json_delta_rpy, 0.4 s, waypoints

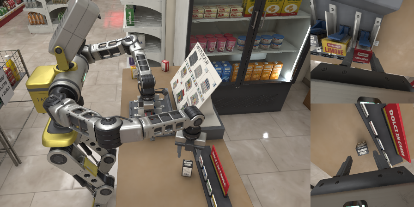R 548 -359 120, 0 0 -100, 95 -32 0, 62. L 404 -82 101, 0 0 -100, 0 -100 0, 45. Base. Camera 368 -940 844, 6 79 -61, 100 -9 -1

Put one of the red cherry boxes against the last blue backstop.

{"left": {"position": {"x": 0.7, "y": 0.8, "z": -8.3}, "grip": 0.35}, "base": {"forward": -0.1, "left": 0.0, "turn_left": 0.0}}
